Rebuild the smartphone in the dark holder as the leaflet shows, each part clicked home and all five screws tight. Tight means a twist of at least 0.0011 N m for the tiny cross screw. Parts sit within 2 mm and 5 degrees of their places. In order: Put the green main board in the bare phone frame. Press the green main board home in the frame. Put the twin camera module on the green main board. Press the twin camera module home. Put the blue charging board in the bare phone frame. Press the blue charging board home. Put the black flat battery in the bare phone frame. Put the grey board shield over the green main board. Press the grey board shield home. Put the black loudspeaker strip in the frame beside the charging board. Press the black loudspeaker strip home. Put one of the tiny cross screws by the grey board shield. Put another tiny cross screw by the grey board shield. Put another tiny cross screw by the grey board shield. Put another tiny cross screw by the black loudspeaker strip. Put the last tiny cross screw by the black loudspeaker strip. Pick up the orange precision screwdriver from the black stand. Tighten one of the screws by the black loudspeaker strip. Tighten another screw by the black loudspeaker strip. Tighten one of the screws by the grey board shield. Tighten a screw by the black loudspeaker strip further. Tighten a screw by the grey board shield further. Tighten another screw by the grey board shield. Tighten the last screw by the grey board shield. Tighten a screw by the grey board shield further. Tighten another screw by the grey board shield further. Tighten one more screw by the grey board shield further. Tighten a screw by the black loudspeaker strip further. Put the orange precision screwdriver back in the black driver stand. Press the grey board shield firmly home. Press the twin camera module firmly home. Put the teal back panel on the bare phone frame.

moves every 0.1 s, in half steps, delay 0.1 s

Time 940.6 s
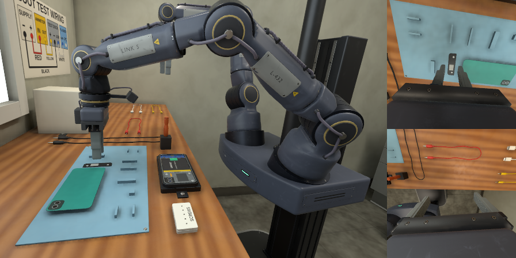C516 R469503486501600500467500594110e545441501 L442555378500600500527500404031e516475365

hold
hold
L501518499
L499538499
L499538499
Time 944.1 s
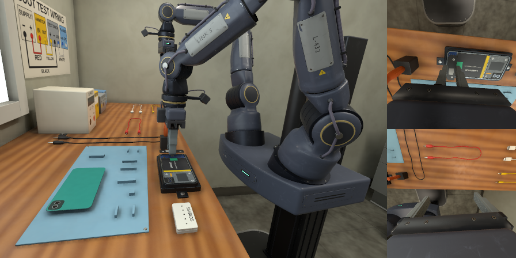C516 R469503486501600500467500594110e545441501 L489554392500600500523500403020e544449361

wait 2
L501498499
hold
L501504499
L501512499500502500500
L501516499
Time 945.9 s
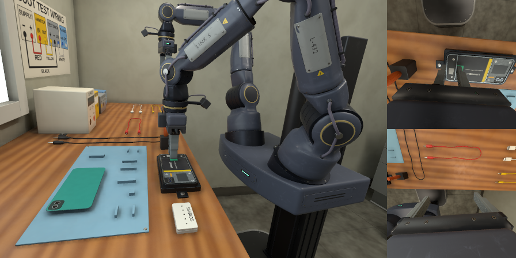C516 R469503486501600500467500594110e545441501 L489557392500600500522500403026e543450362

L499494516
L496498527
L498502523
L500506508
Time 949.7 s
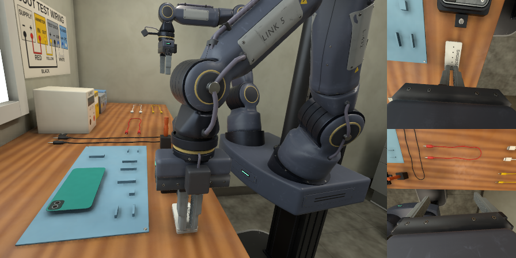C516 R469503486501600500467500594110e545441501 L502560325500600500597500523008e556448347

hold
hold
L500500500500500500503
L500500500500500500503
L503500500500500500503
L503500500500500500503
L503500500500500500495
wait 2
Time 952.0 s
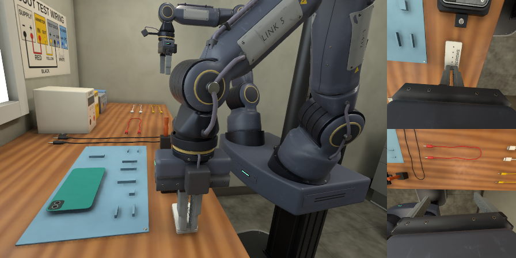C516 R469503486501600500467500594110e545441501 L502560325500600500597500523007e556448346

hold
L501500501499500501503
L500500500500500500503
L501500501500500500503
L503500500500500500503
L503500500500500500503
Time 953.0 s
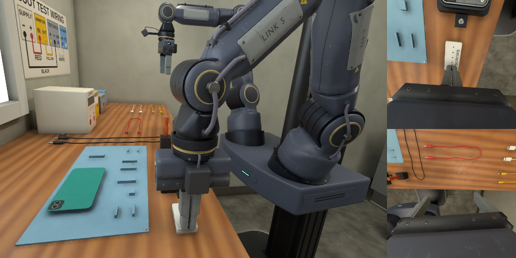C516 R469503486501600500467500594110e545441501 L502560325500600500597500523002e556448347

hold
hold
hold
hold
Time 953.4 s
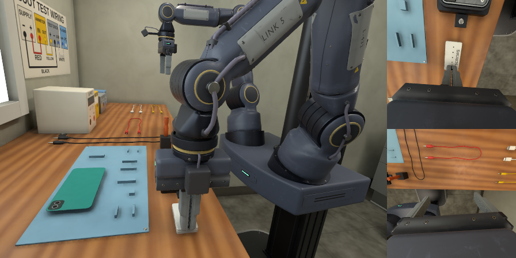C516 R469503486501600500467500594110e545441501 L502560325500600500597500523002e556448347

L500498500
hold
L501496501
hold
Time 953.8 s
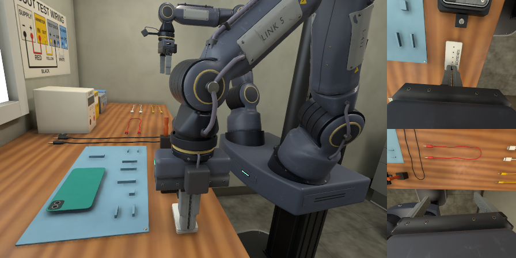C516 R469503486501600500467500594110e545441501 L502560325500600500597500523002e556448347

L503498500
hold
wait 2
L501500499
hold
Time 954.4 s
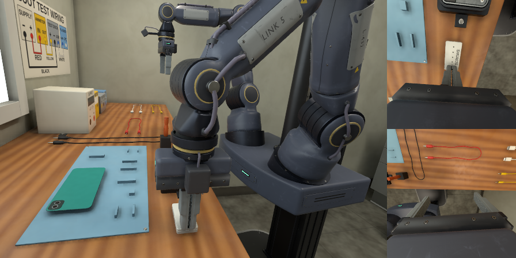C516 R469503486501600500467500594110e545441501 L502560325500600500597500523002e556448347

L501500499
L503500500
hold
hold
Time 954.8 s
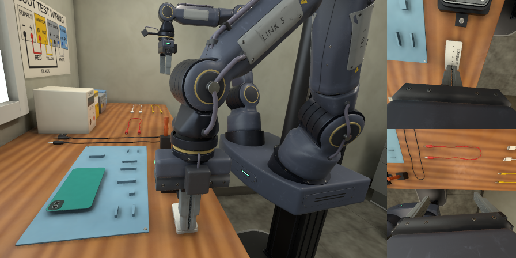C516 R469503486501600500467500594110e545441501 L502560324500600500597500523002e556448347

hold
hold
hold
L501500501
hold
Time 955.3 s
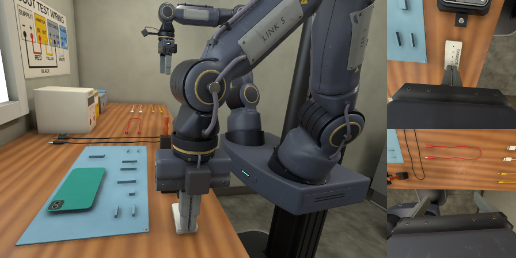C516 R469503486501600500467500594110e545441501 L502560324500600500597500523002e556448347

hold
hold
L500498503
hold
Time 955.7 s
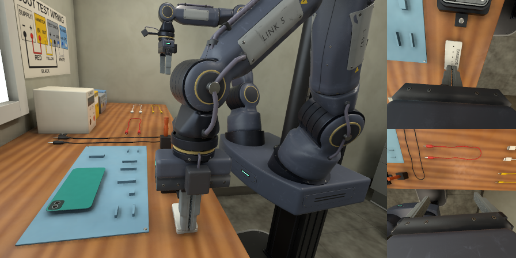C516 R469503486501600500467500594110e545441501 L502560325500600500597500523002e556448347

L501496501
L503492500
L503486500
L500482503
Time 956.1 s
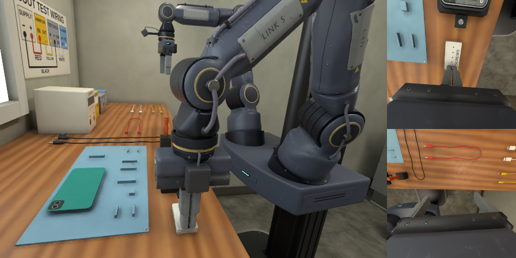C516 R469503486501600500467500594110e545441501 L502559325500600500597500523002e557448347

L497478514
L496478524
L498484520
hold
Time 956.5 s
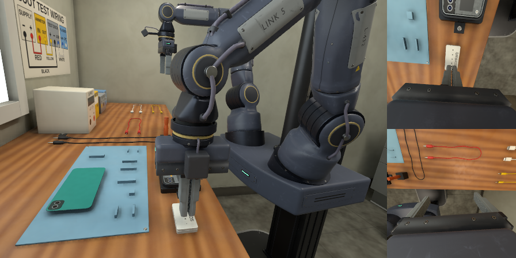C516 R469503486501600500467500594110e545441501 L502555328500600500597500523002e559446349

hold
hold
L503492511
L505484527
L506484545
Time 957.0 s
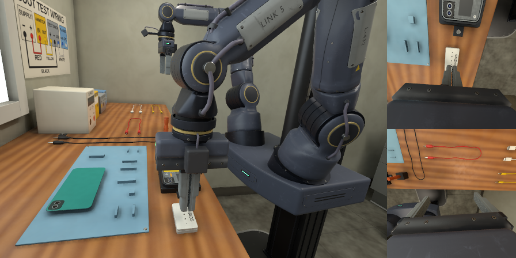C516 R469503486501600500467500594110e545441501 L502553331500600500597500523002e560445350

L507490562
L508498578
L510502585
L511508583
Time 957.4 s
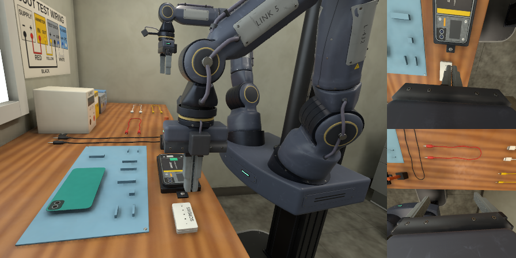C516 R469503486501600500467500594110e545441501 L503552345500600499597500523002e563443354

L508510572
L507514551e492500506
L505516535
L505510515
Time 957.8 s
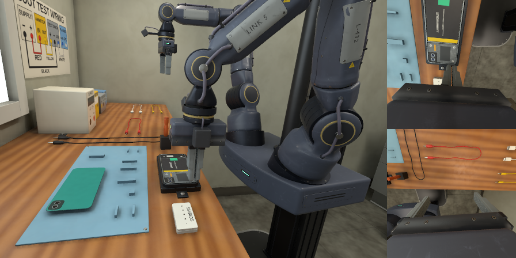C516 R469503486501600500467500594110e545441501 L505555357500600499597500523002e561443356

hold
hold
hold
L500504500
L499508501
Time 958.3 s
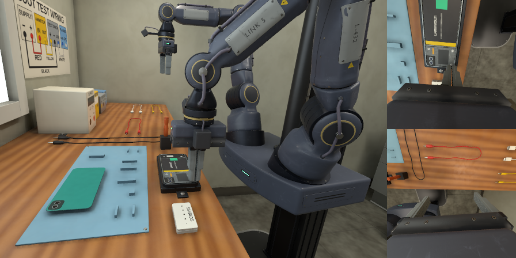C516 R469503486501600500467500594110e545441501 L505556357500600500597500523002e561443356

hold
hold
hold
L503502500
L503504500500500500507
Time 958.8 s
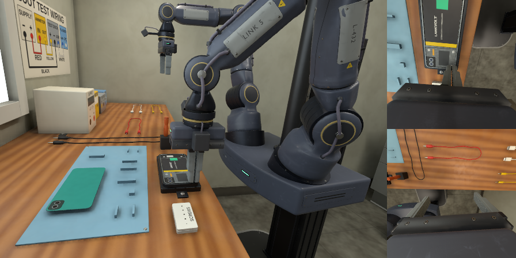C516 R469503486501600500467500594110e545441501 L504557358500600500597500523002e560443357

hold
hold
hold
hold
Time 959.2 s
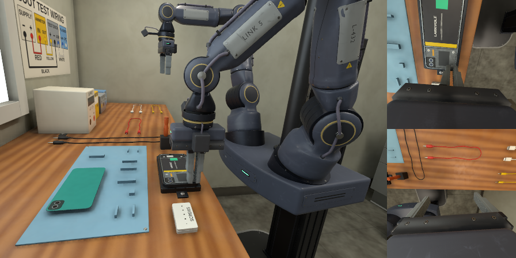C516 R469503486501600500467500594110e545441501 L504557358500600500597500523008e560443357

hold
hold
L503492500
L501484496
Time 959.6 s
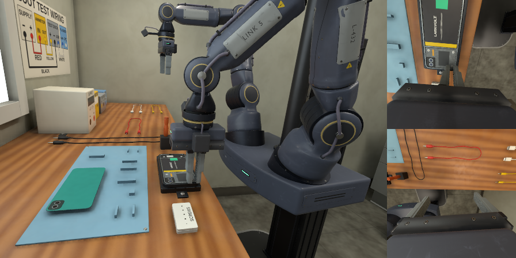C516 R469503486501600500467500594110e545441501 L504557358500600500597500523008e560443357

L498478470
L496478441
L496486412
L495494401
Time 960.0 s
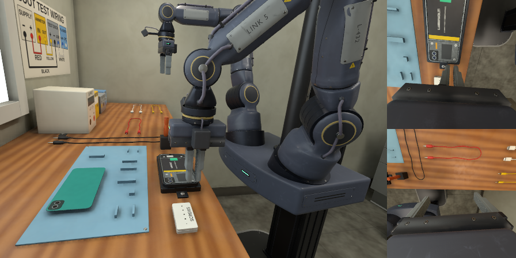C516 R469503486501600500467500594110e545441501 L504553350500600500597500523008e562443353

L495502404
L494506417
L496510438
L499512460
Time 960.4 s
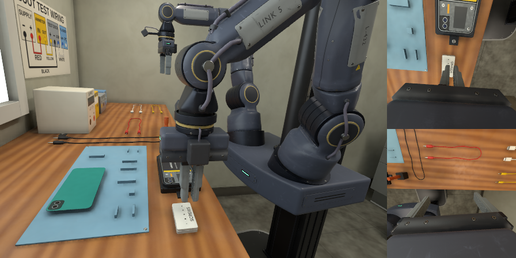C516 R469503486501600500467500594110e545441501 L502554331500600500597500523008e560446348

L501508482
L501502493
hold
hold
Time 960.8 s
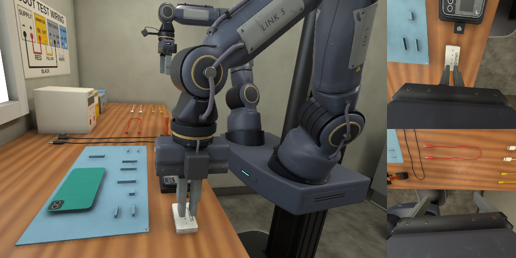C516 R469503486501600500467500594110e545441501 L502556327500600500597500523008e559447347

L501512501
L501524501
L501524501
L500514500
hold
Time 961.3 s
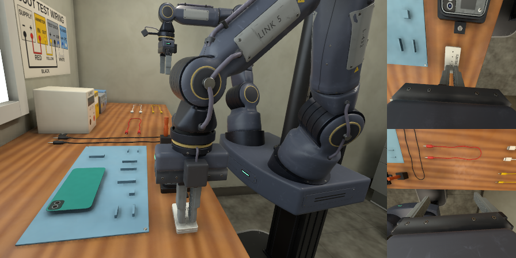C516 R469503486501600500467500594110e545441501 L502560328500600500597500523008e556448347

L503500500
L503500500500500500503
L503500500500500500503
L503500500500500500503
L503500500500500500503
L503500500500500500503
